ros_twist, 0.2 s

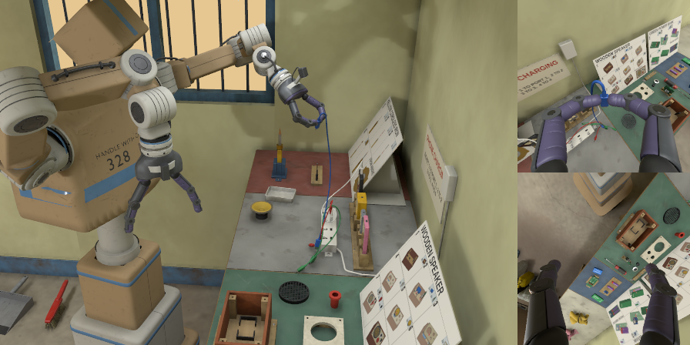R 342 -260 1251, 0 0 -100, 64 77 0, 126, tips 0 -74 146, 0 74 147. L 527 253 1272, 77 -28 -57, -34 -94 0, 7, tips 0 13 130, 0 -11 130. Base. Camera 858 -1056 1854, -32 82 -48, 93 36 -1

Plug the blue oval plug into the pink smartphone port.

right_twist: {linear: {x: 0.000, y: 0.000, z: 0.000}, angular: {x: 0.00, y: 0.00, z: 0.00}}
right_gripper: {position: 0.126}
right_thumb: {thumb_x: 0.000, thumb_y: 0.000, thumb_z: 0.000}
right_index: {index_x: 0.000, index_y: 0.000, index_z: 0.000}
left_twist: {linear: {x: -0.022, y: -0.005, z: 0.002}, angular: {x: -0.02, y: -0.03, z: -0.04}}
left_gripper: {position: 0.000}
left_thumb: {thumb_x: 0.000, thumb_y: 0.000, thumb_z: 0.000}
left_index: {index_x: 0.000, index_y: 0.000, index_z: 0.000}
cmd_vel: {linear: {x: 0.000, y: 0.000}, angular: {z: 0.00}}
